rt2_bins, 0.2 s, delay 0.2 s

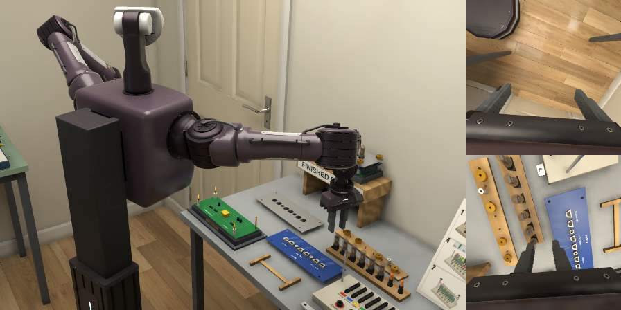R 458 -402 921, 0 0 -100, -90 43 0, 30. L 344 508 966, 0 0 -100, 0 100 0, 110. Base. Camera -716 -944 1741, 70 57 -42, 63 -77 1

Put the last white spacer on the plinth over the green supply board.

0 144 93 127 128 127 119 185 128 128 128 128 128 128 0 128 128 128
